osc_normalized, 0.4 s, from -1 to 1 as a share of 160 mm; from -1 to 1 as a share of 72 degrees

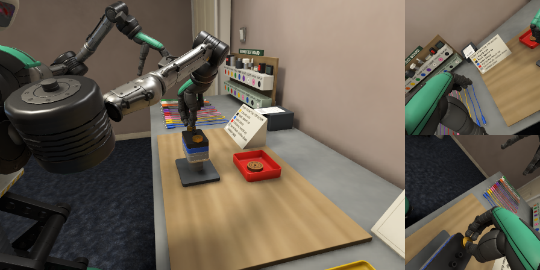R 562 63 953, 2 0 -100, -29 96 -1, 6, tips 13 37 124, 23 58 125, 7 58 125, -10 40 66, -22 39 59. L 488 324 1068, 0 0 -100, -100 0 0, 96, tips 15 12 123, 21 -106 124, 4 -106 125, -12 -107 122, -28 -104 102. Camera 472 -537 1165, 19 90 -39, 98 -22 -3

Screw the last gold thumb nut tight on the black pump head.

[0.007, 0.005, 0.001, 0.008, 0.000, -0.608, 1.00, 0.006, 0.096, -0.034, -0.006, -0.037, -0.009, -0.004, -0.042, -0.020, 0.000, 0.000, -0.019, 0.004, -0.001, -0.018, 0.001, 0.000, 0.000, 0.000, 0.000, 0.000, -1.00, 0.000, 0.000, 0.000, 0.000, 0.000, 0.000, 0.000, 0.000, 0.000, 0.000, 0.000, 0.000, 0.000, 0.000, 0.000]
